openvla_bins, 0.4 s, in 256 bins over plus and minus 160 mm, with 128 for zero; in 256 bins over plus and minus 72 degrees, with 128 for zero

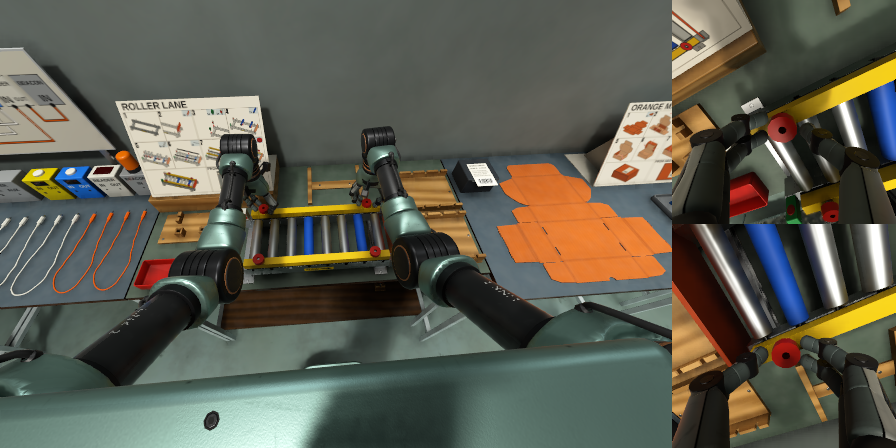R 103 -73 804, 0 56 83, -96 -24 16, 35, tips 0 -26 146, 12 26 147, -12 25 146. L -233 -51 790, 0 56 83, 90 36 -24, 35, tips 0 26 145, 12 -25 146, -12 -25 147. Base. Camera 731, 0 -56 -83

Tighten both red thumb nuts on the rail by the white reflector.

128 127 129 128 81 58 71 128 128 128 128 128 128 128 128 128 128 127 129 128 82 59 69 128 128 128 128 128 128 128 128 128 128 128 128
